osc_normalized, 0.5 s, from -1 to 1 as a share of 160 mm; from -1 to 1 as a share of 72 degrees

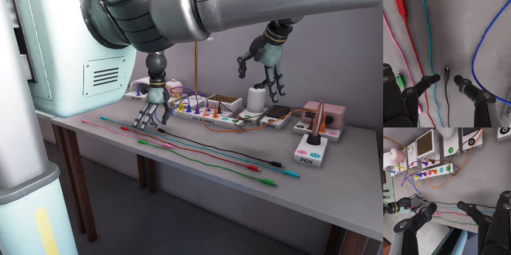R 482 -270 1022, 31 46 -83, 1 -88 -48, 40, tips 0 -30 145, 23 101 131, 0 28 146, -23 100 132. L 438 74 820, -1 0 -100, 99 -17 -1, 27, tips 0 23 145, 23 -103 129, 0 -22 146, -23 -103 129. Base. Camera -255 -529 1180, 77 50 -39, 54 -84 -1

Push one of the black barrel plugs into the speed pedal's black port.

[0.000, 0.000, 0.000, 0.000, 0.000, 0.000, 0.37, 0.000, 0.000, 0.000, 0.000, 0.000, 0.000, 0.000, 0.000, 0.000, 0.000, 0.000, 0.000, -0.006, 0.003, -0.131, 0.000, 0.000, 0.000, 0.79, 0.000, -0.007, 0.000, 0.000, -0.004, -0.004, 0.000, 0.003, 0.006, 0.000, -0.002, 0.002, 0.000, 0.000, 0.000]
